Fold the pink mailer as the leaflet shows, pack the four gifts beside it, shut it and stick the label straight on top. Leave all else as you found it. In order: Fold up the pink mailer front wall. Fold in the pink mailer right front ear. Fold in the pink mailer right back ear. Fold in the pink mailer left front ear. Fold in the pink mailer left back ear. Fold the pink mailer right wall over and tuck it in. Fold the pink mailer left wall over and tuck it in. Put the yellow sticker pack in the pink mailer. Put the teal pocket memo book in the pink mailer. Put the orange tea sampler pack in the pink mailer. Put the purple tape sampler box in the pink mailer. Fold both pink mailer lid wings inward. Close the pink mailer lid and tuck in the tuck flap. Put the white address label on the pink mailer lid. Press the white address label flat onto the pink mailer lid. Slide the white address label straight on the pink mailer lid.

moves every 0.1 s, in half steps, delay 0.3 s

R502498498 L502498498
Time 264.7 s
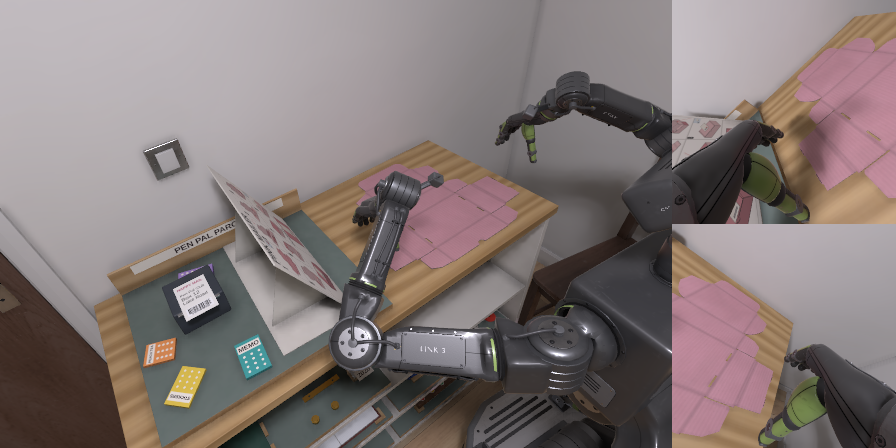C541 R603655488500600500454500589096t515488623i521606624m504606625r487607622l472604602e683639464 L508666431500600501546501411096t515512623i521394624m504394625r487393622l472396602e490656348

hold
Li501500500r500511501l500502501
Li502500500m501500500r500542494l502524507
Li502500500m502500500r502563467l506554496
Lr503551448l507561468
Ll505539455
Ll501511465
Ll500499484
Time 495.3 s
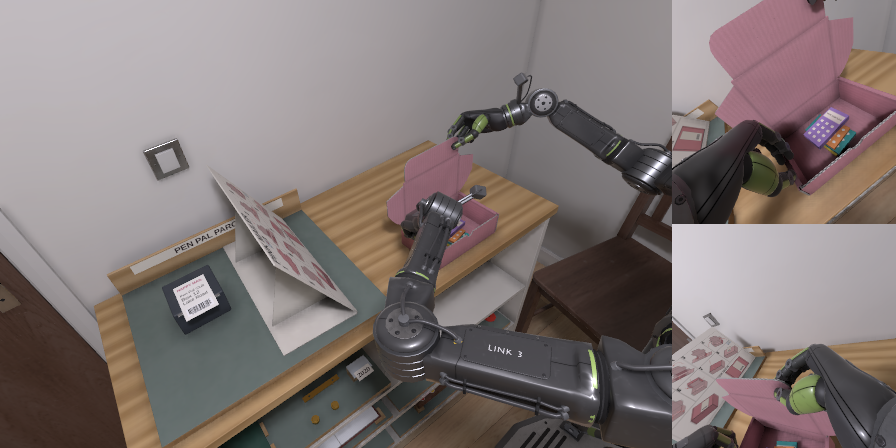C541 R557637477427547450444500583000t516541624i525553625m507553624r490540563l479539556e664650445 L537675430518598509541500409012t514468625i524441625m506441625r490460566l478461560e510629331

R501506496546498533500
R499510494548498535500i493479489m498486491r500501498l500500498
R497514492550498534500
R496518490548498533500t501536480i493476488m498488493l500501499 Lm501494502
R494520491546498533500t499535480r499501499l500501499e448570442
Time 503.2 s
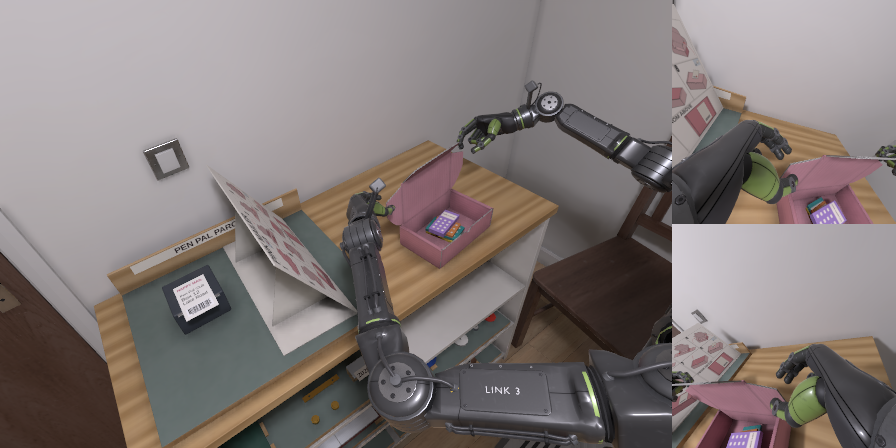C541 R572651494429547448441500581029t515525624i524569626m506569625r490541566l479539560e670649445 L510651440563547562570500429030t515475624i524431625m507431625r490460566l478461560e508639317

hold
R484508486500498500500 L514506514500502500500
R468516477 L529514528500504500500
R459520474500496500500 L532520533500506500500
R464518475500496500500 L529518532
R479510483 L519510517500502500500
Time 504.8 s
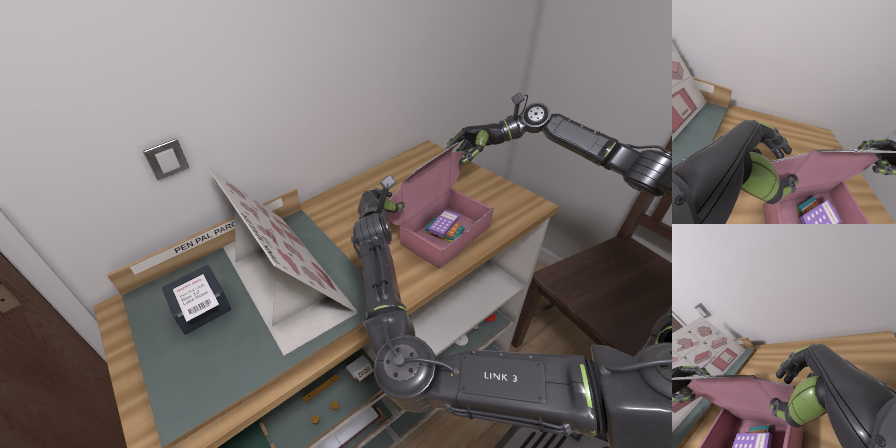C541 R563656489430547446439500579029t515525624i524569626m506569625r490541566l479539560e665650444 L517656448565547559567499426030t515475624i524431625m507431625r490460566l478461560e511641325

Rt500505500i499494500m500495500 Lt500495500i500504500m500506500
Rt500505500i500494500m500495500 Lt500495500i500504500m500505500
Rt500505500i500493500m500495500 Lt500496500i500504500m500506500
Rt500505500i500493500m500495500 Lt500495500i500505500m500506500
Rt500505500i500493500m500495500 Lt500495500i500505500m500506500
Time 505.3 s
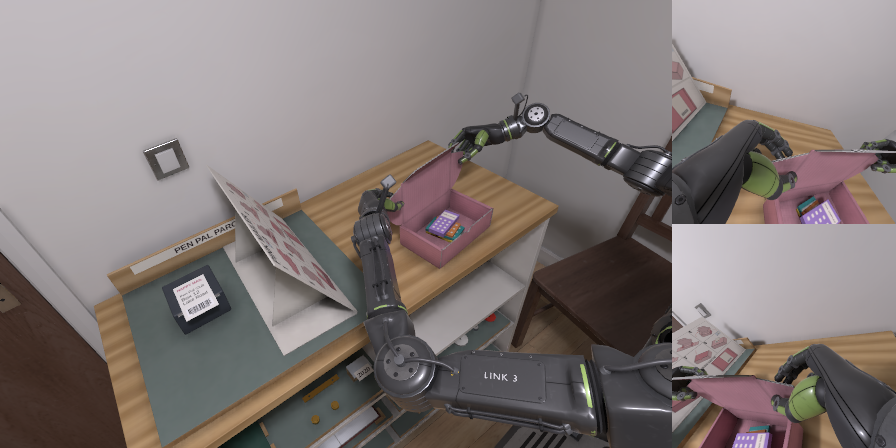C541 R563656489430547446439500579015t515531625i524561626m506562625r490541566l479539560e666650444 L517656448565547559567499426018t515470624i524436625m507438626r490460566l478461560e511641325

Rt500505500m500495500 Lt500495500i500505500m500506500
Rt500506500m500495500 Lt500495500i500505500m500505500
Rt500504498i499495498m500499499 Lt499500500i500505500
Rt501511496i498492497m500497498r500500498l500501498 Li500505500m500501499
Rt502518492i496488495m500494495r500500497l500500497 Lt500493498i499501499m499504498
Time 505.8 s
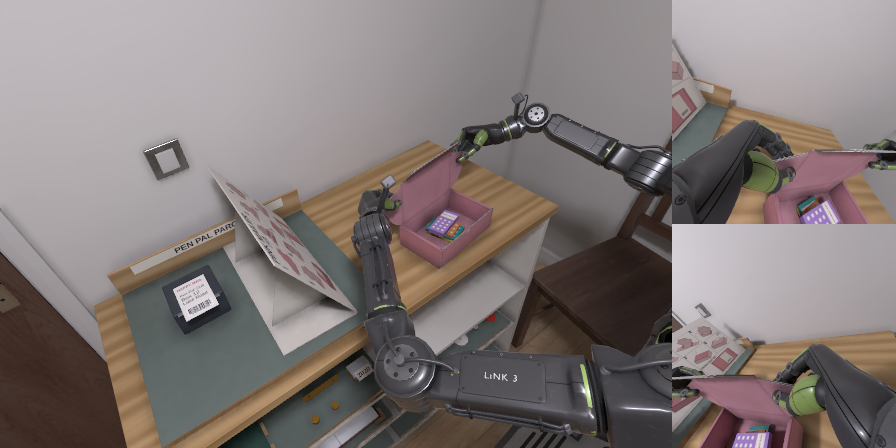C541 R563656489430547446439500579001t515537625i525553626m506554626r490541566l479539560e666650444 L517656448565547559567499426003t515464625i524443625m507447626r490460566l478461560e511641325

Rt502521492i496488495m499493496l501500497 Lt501485495i498503498m499507497r500500497l501500498
Rr500500497l501500497 Lt502478492i498506496m499510495
Ri497487495r500500497 Lt502479492i498508497r500500497l501499497
Rm500493497l500500498 Lm499511494r500500497
Rr500500497l500500498 Ll501500497
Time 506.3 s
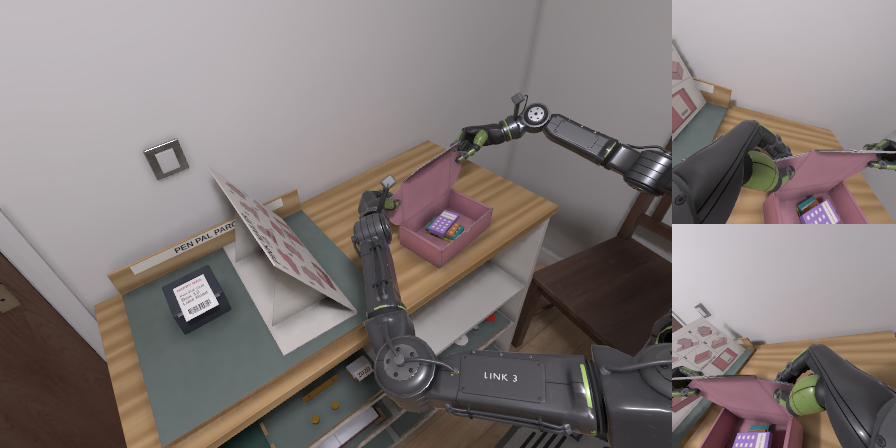C541 R563656489430547446439500579000t515539624i524552626m506552624r490540563l479539557e665650444 L517656448565547559567499426000t515462624i523447625m506448626r490460565l479461559e511641325

Li499507497r500500497l500500498
Rr499501497l500501498 Lm497511494l500500498
Lr500499497l500500498
hold
Rr500501499l500501499 Li498506497r500499498l500499498
L499496496
hold
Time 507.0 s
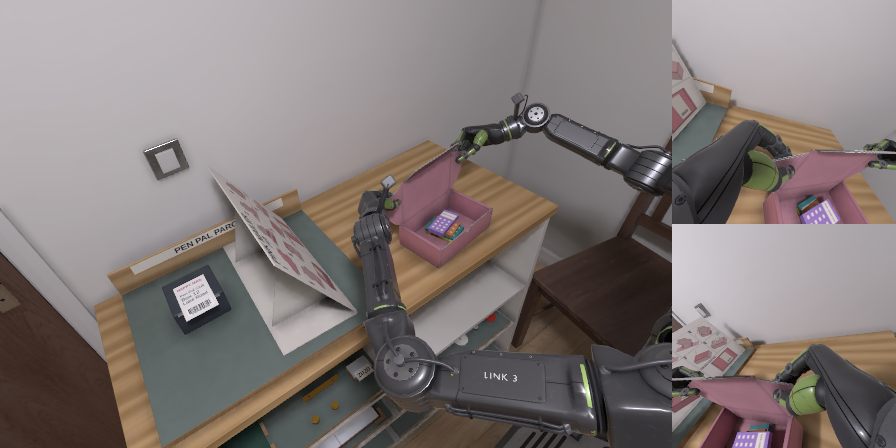C541 R563656489430547446439500579000t515539624i526551626m506552624r490541558l479540552e666650444 L517656448565547559567499426000t515461624i523448625m508449626r490460559l479460554e511641325

Rr500501499l500501499 Lr500499499l500499499
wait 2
R511500490500516498500 L507498491500488500500i499506498m497512493r500499499e496498488
R518502483500532498500 L516498485500474500500e495504479
R524504476502538498500e569514491 L523498482500470500500
R524506474502542498500e554526483 L524502486500466500500
R520508472500546498500e539534478 L525502492498462500500
R515510469500548498500e520542474 L527502494500460500500
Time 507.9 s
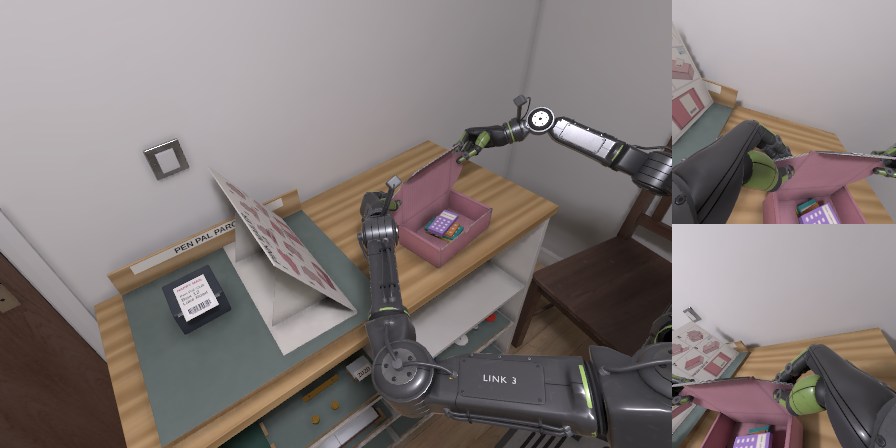C541 R564656487425547454448500586000t516539624i526550626m506552625r490542556l478542551e673652444 L518655447559547565574500433000t514461624i523448624m503448626r490458556l478459551e510641322

R515510465500550498500 L534502497500460500500
R512508462500550498500t503519493m499490495 L540502500500460498500
R508506460500550500500 L543500503500462498500
R502506459500550500500 L545500505500464498500
R495504458500548498500i494487494m500489494 L548500508500464500500t506482493m504516491l500500499
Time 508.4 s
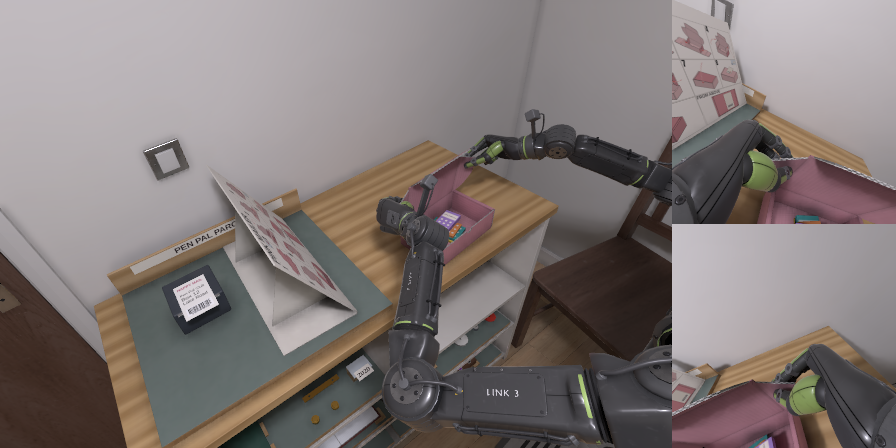C541 R569656481412547490488500599000t515540624i526550626m506555625r490542556l478542551e682661438 L523655444533548582593501462000t511461624i523449624m501446626r490457556l478459551e514652322

R489504457502546498500 L551500512500466500500e546514572
R485502456502544500500t502518493m499492496 L553498516500468498500i498509496m503514492e548506573
R479502461500534500500 L550496520500474498500t502483493i498511495m500513493
R472500466500520498500t500519492i496484494 L546494521500484500500t502481492i498510496m501512494
R476504465500508500500 L544498511502494500500
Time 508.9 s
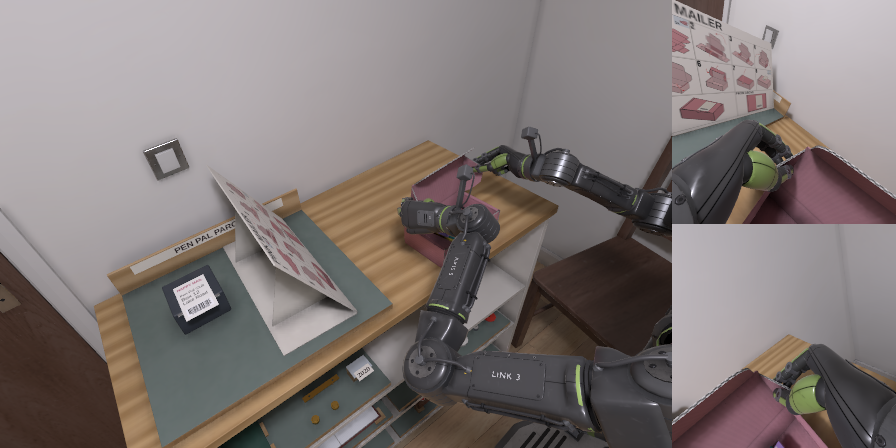C541 R572656475417547531535500594000t517540624i525554627m507552624r490542556l478542551e668672431 L530656444501547588600501498000t515460624i523445625m505447626r490457556l478458551e524659336

R487510459500498502500 L546506495504504499500
R497518454501492506500 L546514484508508499500
R502526449504490510500 L546518482512510500500
R502534451506490511500e537526478 L546526482514510502500
R503542455508490513500 L544536481516510501500
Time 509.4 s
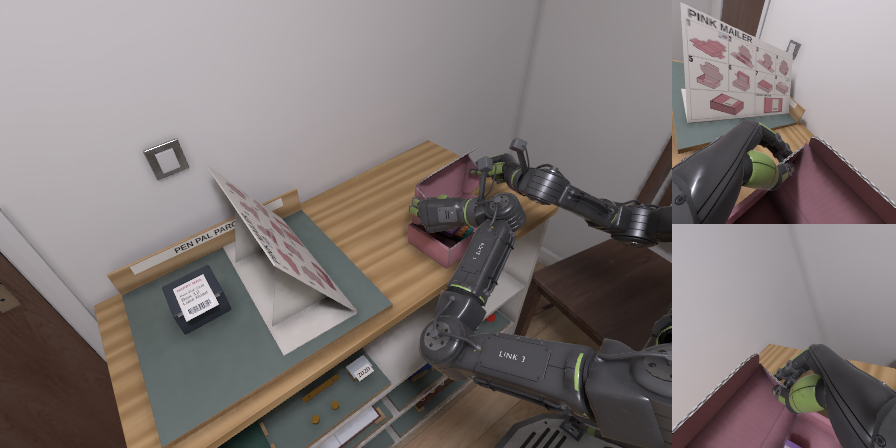C541 R573656470427545551556499583001t519543623i527561628m505557626r490542556l478542551e657676426 L535656443483546587598501518001t517457623i524441626m509442628r490457556l478459551e531661345

R501548457506490511500 L540544483514510500500e505530471
R500552462504490510500 L536548486512510500500e511534470
R497550470503490508500 L529550489508510499500e521542468
R496548476501492504500 L523550492502510498500e520538471
R498534486500492500500 L514538496498508498500
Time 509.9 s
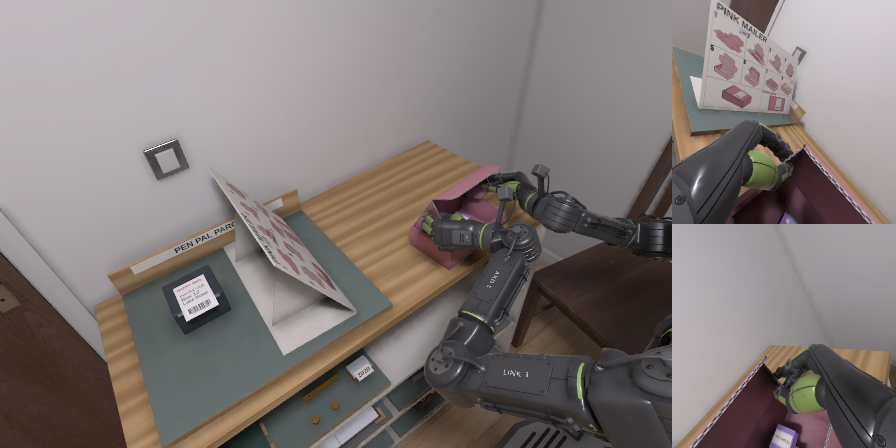C541 R577661462422533553556499583002t519543623i529564629m505557627r490542556l478542551e667683420 L541661436482534593598501518001t516457623i524440627m510440629r490457556l478459551e532669337

R499516496 L504522499498508498500
R498506498 L500512502
R495504497
Rt500518492i493480494m500492496
hold
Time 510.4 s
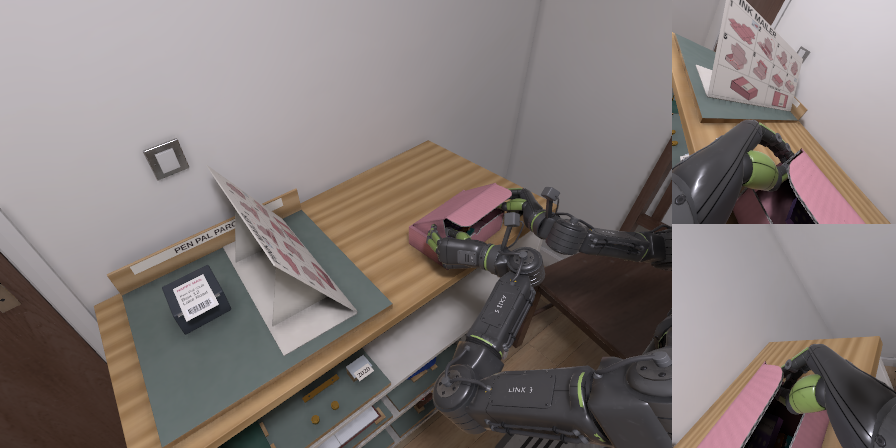C541 R581670458419526553555500584001t518542624i529562628m505554626r490542556l478542551e675686416 L543669432484526595599500517002t516458623i524441626m510441629r490457556l478459551e535676331

hold
L507504503
R493500495 L507500503
R494500489498498498500 L508498501
R497500482498500498500 L510498496498510498500
R500500476500502498500 L509500492498512498500
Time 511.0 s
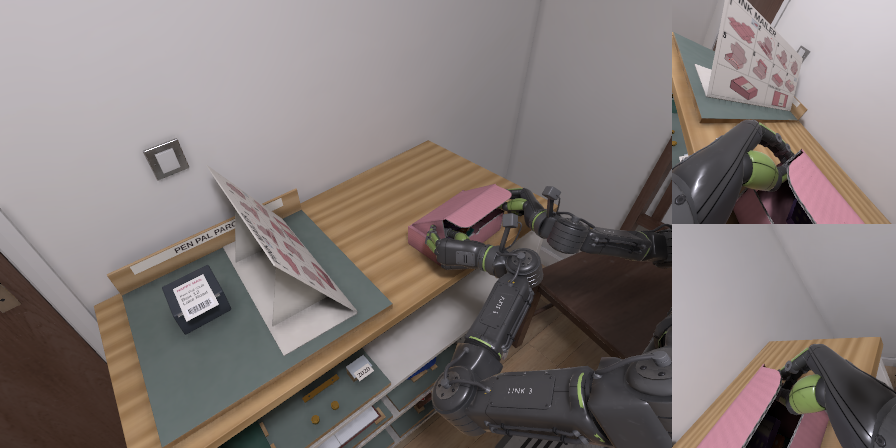C541 R581671458419526552554500584000t517541624i528560628m505554625r490542556l478542551e675686416 L543669432484526595599500517002t516459623i524442626m510441629r490457556l478459551e534676330

R502502473500502498500 L511500492498512498500
R499502480t502519492i494482494 L512500496
R496502488500498498500
hold
hold
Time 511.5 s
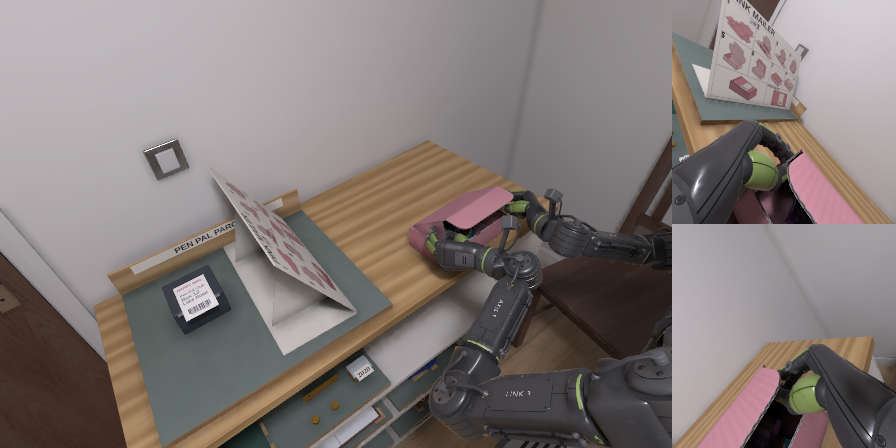C541 R582670455421527555557500582000t517541624i528559628m505554625r490542556l478542551e674687414 L543669430487527595599500513002t515459623i524442626m510441629r490457556l478459551e533676328

R495500497t501513495i495488497m500495498 L509502503
R498498498t500503499i499497499m500499499 L508502501
R500498498t500498500i500501500m500502500 L506502501t501482493m496517493
R500496500t500496500i500505500m500504500 L504502499
Rt500494500i499507499m500507500r500500501l500500501
Rt499483500i498517497m500514500r500500503l501498503
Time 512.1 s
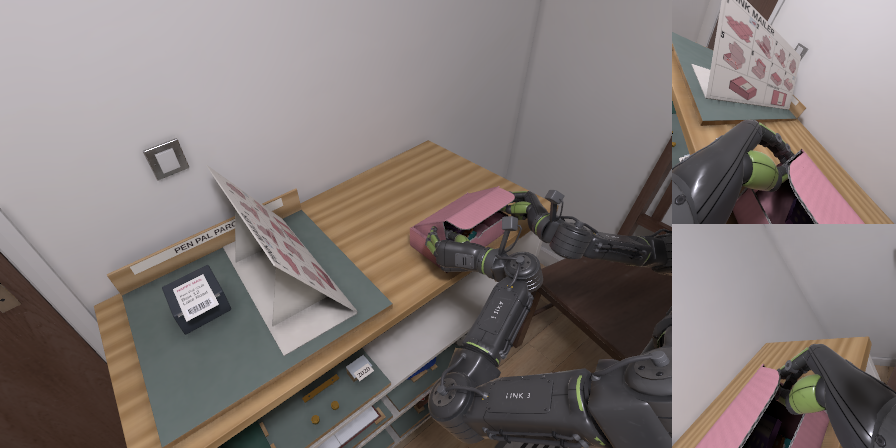C541 R582670454421527555557500582001t518541624i528560628m505554625r490542556l478542551e674687414 L543669429488527596599500513002t515459623i524442626m510441629r490457556l478459551e532676327

Rt498487500i497514495m501513500r500499503l501498506
R500500498500500500500t498491500i496509496m501510500r500498507l500499503 Li498511496m497514493
Ri498499499m501503500l501498503 Lt502480492i498509497
Ri499495501r500500504l501499503
Rm500498500r500500502l501499503
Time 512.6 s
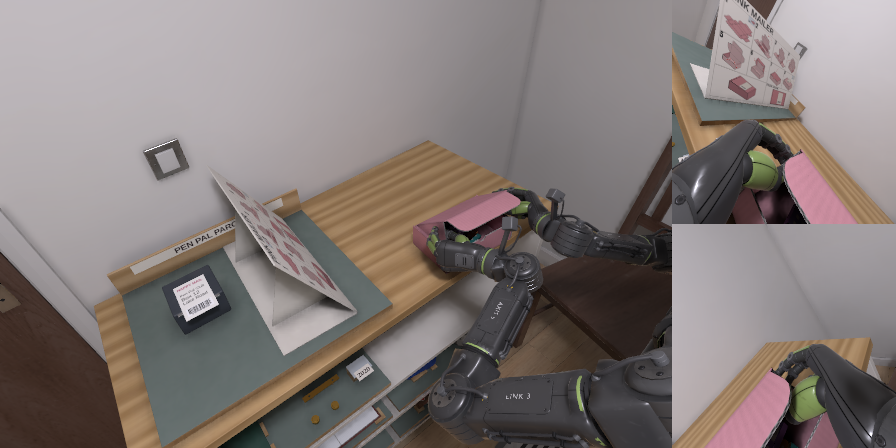C541 R582670455421527554556500583029t517527624i526573625m505568625r490542559l479540554e674687414 L543668429489527596599500511000t515459624i524444626m508445628r490457556l478459551e532676327

Ri500497501m500499500r500500502
R504498497t499492500i500506500m500507500l500500501
R512498488t499480500i500518500m500519500l500500501e510496500
R523498478t500470500i500529500m500530500e520498497
R530498473t501474500i500525500m500528500e527502494
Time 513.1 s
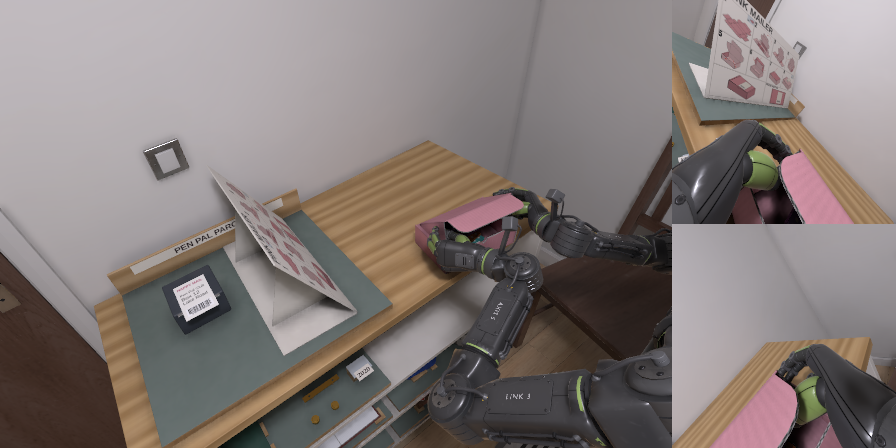C541 R582670454421527554557500582032t516524624i524571625m506570625r490540565l479539559e674687414 L543668429490527596599500511000t514459624i523444626m508444628r490457556l478459551e532676327

R538498482500496498500t500482498 Lt501481491m498512494
R546494519495474493500i500507498e592466518
R553490554490452487500i500503499e641428532
R556482568488440486500e653398534
R549476565488440486500e633376535
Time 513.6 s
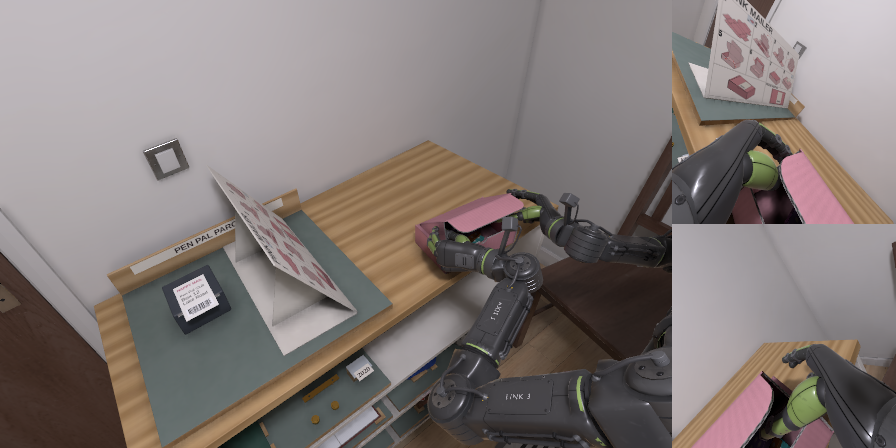C541 R589670450420528553556500583096t515491624i524603625m506604626r490540566l479539559e681687413 L543668429490527596599500511000t514459624i523444626m507444628r490457556l478459551e532676326

R531468552487446484500e589356552
R511464541485454480500e546360559 L500504500498502500500
R498460535484464476500e509392553
R484458527483468472500e475442547 L500504498
R472458517483468470500e443486546
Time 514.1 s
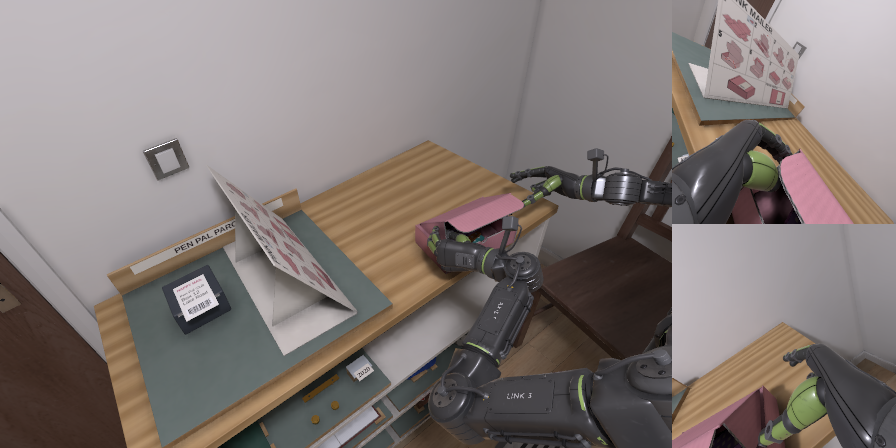C541 R600667463410543505508504600096t515488623i524606624m506606625r490540566l479539559e714658424 L544668430490527596599500511000t514459623i523444626m507444628r490457556l478459551e532676326

R463456512480464467500e411506551
R455452511478458461500 Lt501481492m499511495
R444456507478458461500
R435470500482460464500
R424494494489466469500
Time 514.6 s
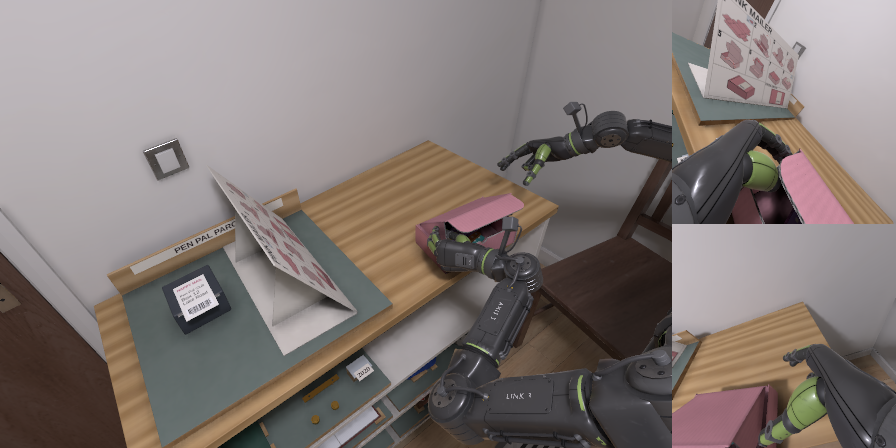C541 R595658469429564470480522595096t515488623i524606624m506606625r490540566l479539559e704645438 L544668430490527596599500511000t514459623i523444626m507444628r490457556l478459551e532675326

R411518488494470475500
R402534483495474481500
R398540482497478482500
R412538484497482484500
R430532483496486488500
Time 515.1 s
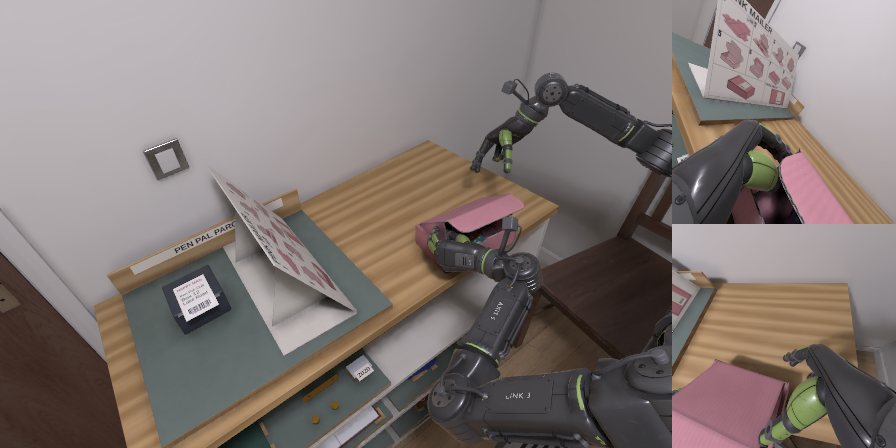C541 R577655469467574441460545579096t515488623i524606624m506606625r490540566l479539559e667639448 L543668430490527596599500511000t514459623i523444626m508444628r490457556l478459551e532675326

R455526485492492491500 Lt500481491m498510495
R475522486491496491500
R488516488491500493500
R492514487491502493500
R494514487491500491500
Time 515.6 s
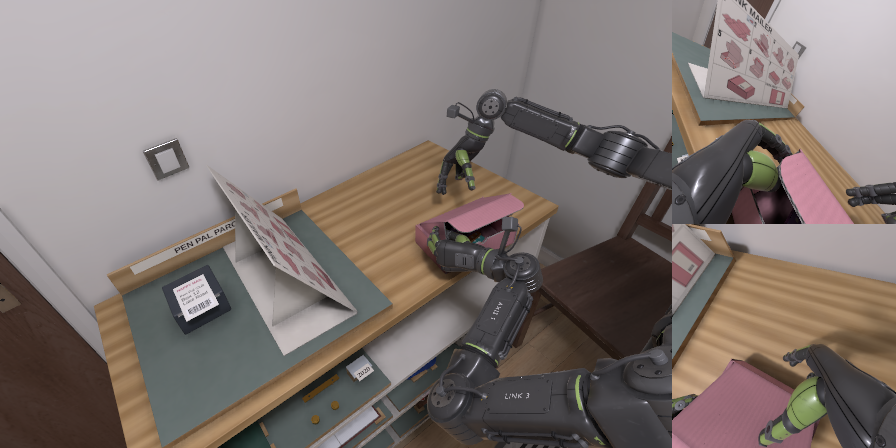C541 R556665464488573433454556569096t515488623i524606624m506606625r490540566l479539559e639634443 L543668429490527596599500510000t514459623i523444626m508444628r490457556l478459551e532675326

R494514485489500492500
R496510488
hold
R502498498500500500500
hold
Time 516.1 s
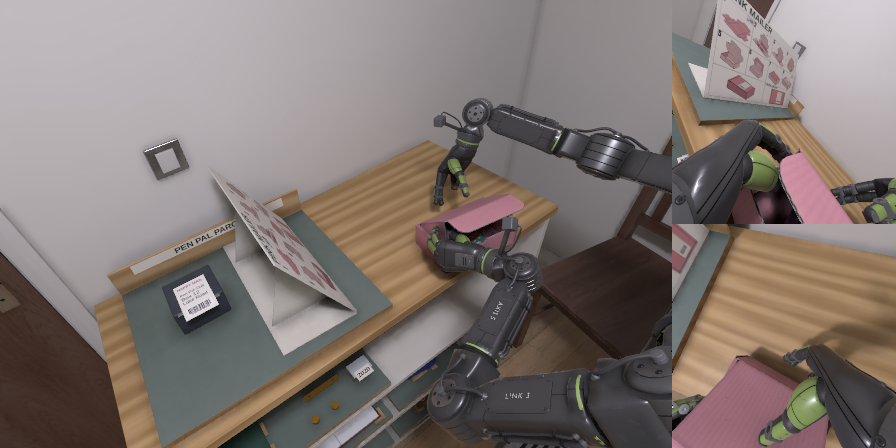C541 R554670461493567426458565563096t515488623i524606624m506606625r490540566l479539559e631633440 L543668430490527596599500511000t514459623i523444626m507444628r490457556l478459551e532675326

hold
R510500488502510500500
R519500479502518500500
R527502477500522500500e560532521
R523500478500520500500 Lt500480491i498510496
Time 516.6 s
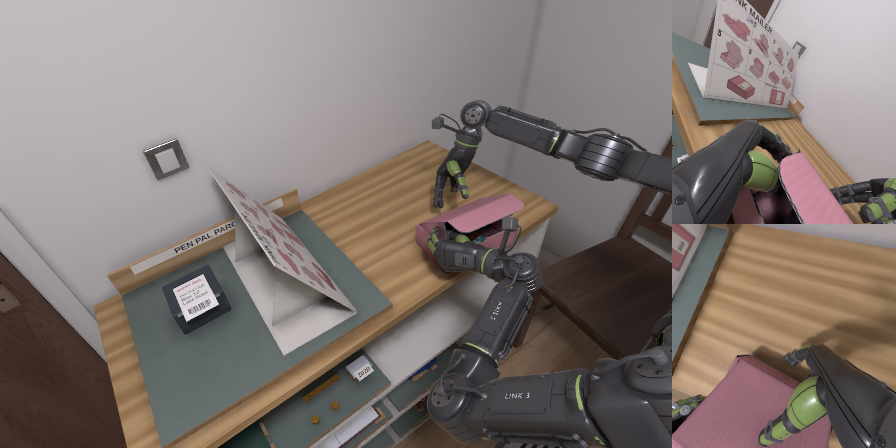C541 R553671460494565425459567562096t515488623i524606624m506606625r490540566l479539559e630633439 L543668430490527596599500510000t514459623i523444626m507444628r490457556l478459551e532675326

R514500486500512500500
R505498493
hold
hold
Lt500485494i499507497m499508496
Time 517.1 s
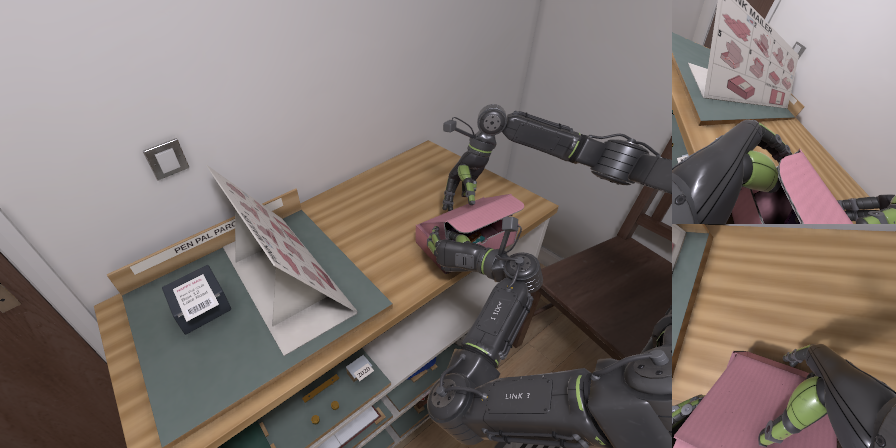C541 R558671455481566427469566568096t515488623i524606624m506606625r490540566l479539559e643640444 L543668429490527596599500511000t513459623i523444626m507444628r490457556l478459551e532676326

R500498498 Lt500495498i500503499m500503499
Lt500501500i500499500m500499500
Lt500503500i499497500m500497500
L502502500t500505500i500495500m500495500
Lt500514500i500488499m500484498r500500503l501501503
Lt501511501i501491500m499490498r500501504l500501503
Li500495500m499495498r500502507l501502506
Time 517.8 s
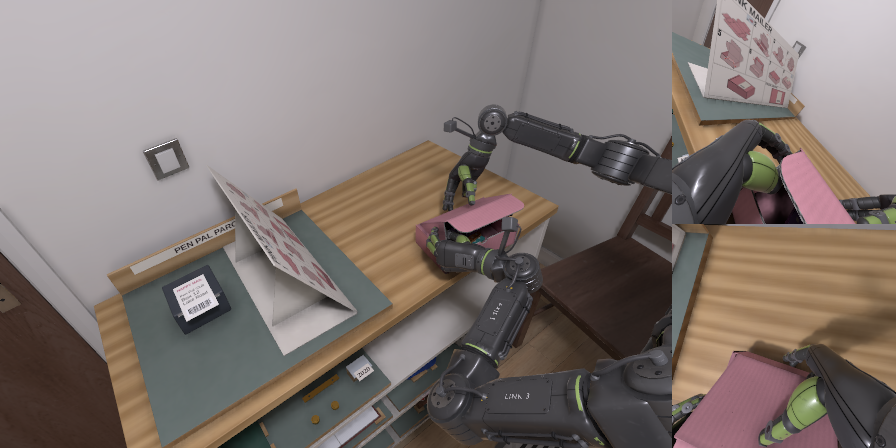C541 R558671455481566427469566568096t515488623i524606624m506606625r490540566l479539559e643640444 L543669429490527596599500510005t514461623i523442626m507442628r490457556l478459551e532676326

Lr500501504l500501503
Li500501500m500502499r499500504
Lr500500502l500500502
Rt501500500 L500496498r500500502
Lr500500502
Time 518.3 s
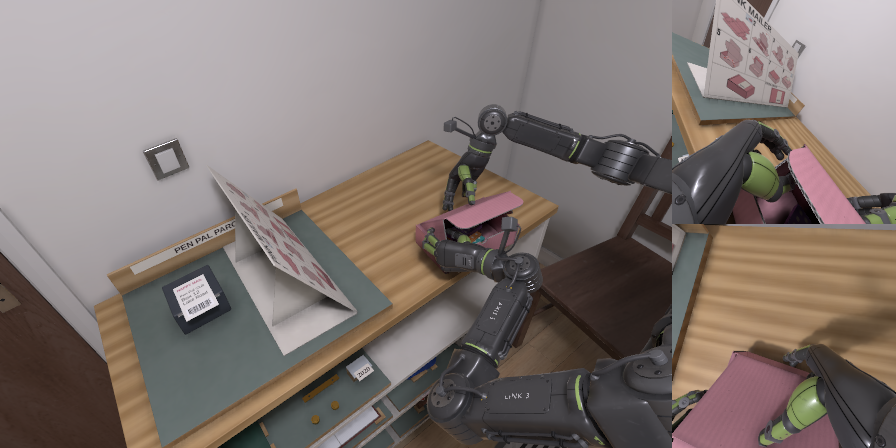C541 R558671455481566427469566568096t515488623i524606624m506606625r490540566l479539559e643640444 L544669430490528596599500510026t514473624i523433626m506432626r490459562l478461556e532676326

Ll501500502
Lr500501501
hold
Rt499501500
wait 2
Rt499501500
Rt499502500
Rt499504500
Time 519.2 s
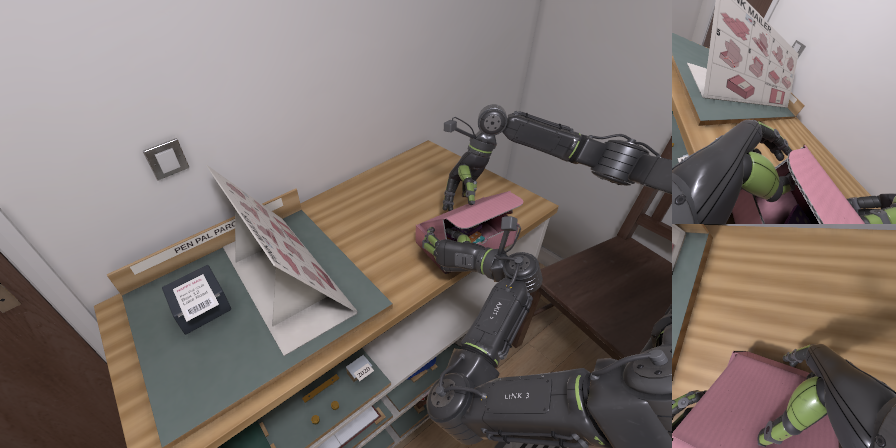C541 R558671455481566427469566568096t516488623i524606624m506606625r490540566l479539559e643640444 L543669430490528596600500510025t514473624i523433626m506433625r490460566l479461559e532676326

Rt499504501 L502498489
L502498477
Rt499504501 L502498465e488498478
L500498460
Rt499503500 L481498460494516501500
L456498467482544503500
L441494471474564504500e402392382
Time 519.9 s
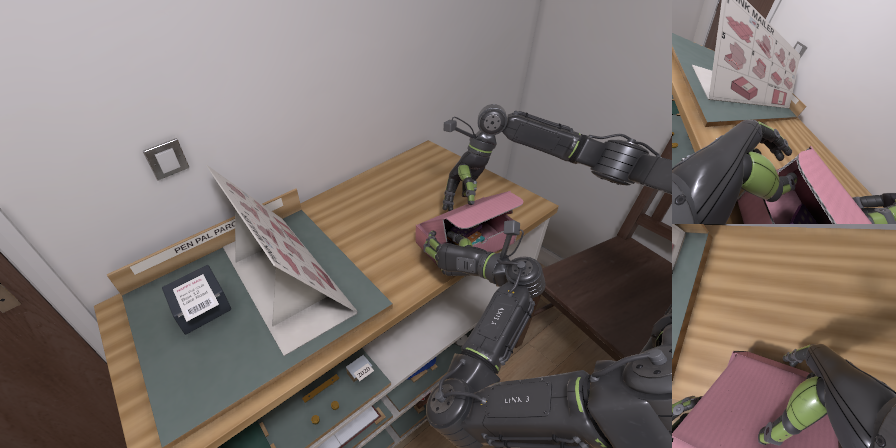C541 R558671455481566427469567568096t516489623i524606624m506606625r490540566l479539559e643640444 L544669425490528596600500510025t514473624i523433626m506433625r490460566l479461559e531676323

Rt498503501 L443488471471570507500e414368392
L455480473469566511500e438370419
L474472480468562515500
L490466485469558521500
Rt500502500 L498462488468554525500
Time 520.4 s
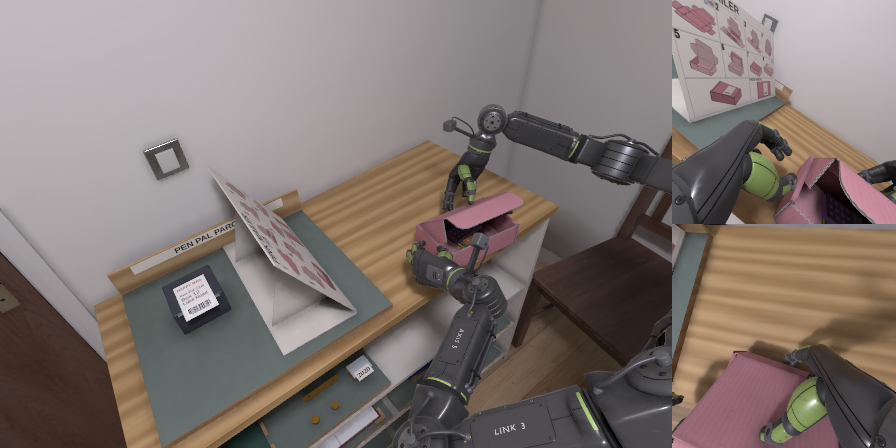C541 R558671455482566427469567568096t515491623i524606624m506606625r490540566l479539559e643640444 L535669417527544586595502469025t514473624i523433626m506433625r490460566l479461559e513656300

Rt500501500 L508460489468552529500
L530462485469552531500
Rt500502501 L558470483469548535500
L594478481470538541500
L619484483477528544500e506452588
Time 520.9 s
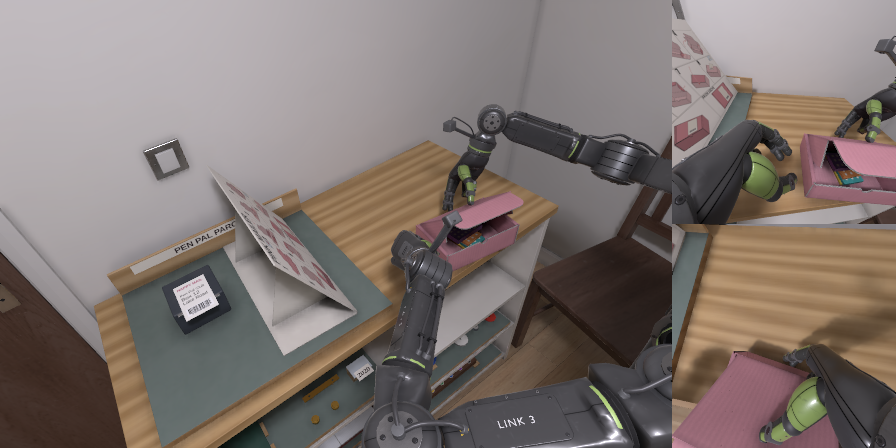C541 R558671455482566427469567568096t515491623i524606624m506606625r490540566l479539559e643640444 L532663411550573546566503425025t514473624i523433626m506433625r490460566l479461559e505628295

Rt500502500 L631492495485514543500e514452613
L633498509492502540500e533458645
Rt499501500 L632502527500492536500e558466669
L619504534507488531500e579472664
L572500521507492519500e556486598
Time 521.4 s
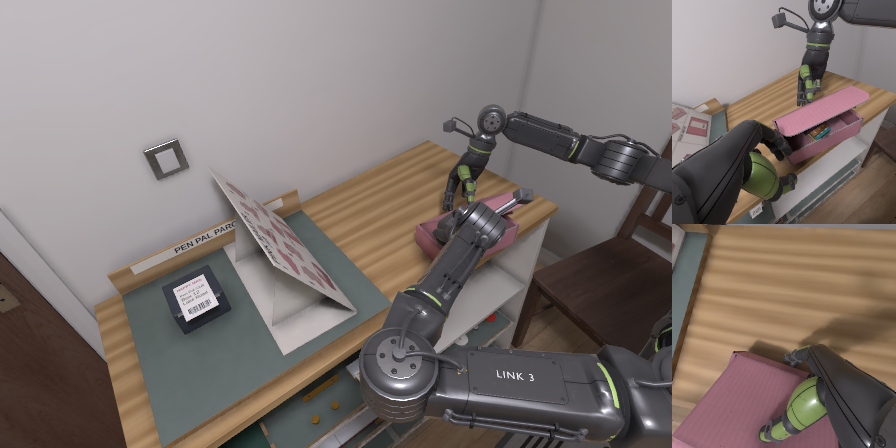C541 R558671455482566427469567568096t516491623i524606624m506606625r490540566l479539559e643640444 L556659406526596513539502408025t514473624i523433626m506433625r490460566l479461559e506614315

L525498504
hold
L497500494500500498500
hold
hold
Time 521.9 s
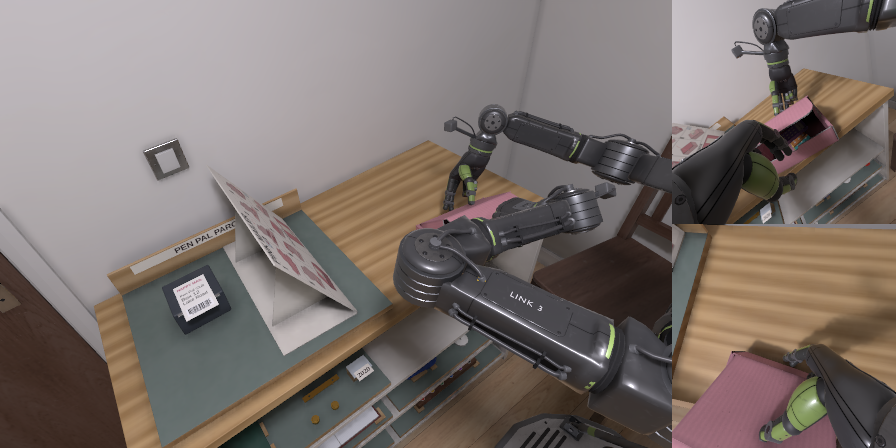C541 R558671456481566427469567568096t515492623i524606624m506606625r490540566l479539559e643640444 L579660411503598517543514411025t514473624i523433626m506433625r490460566l479461559e519608346

hold
hold
hold
hold
L500498498
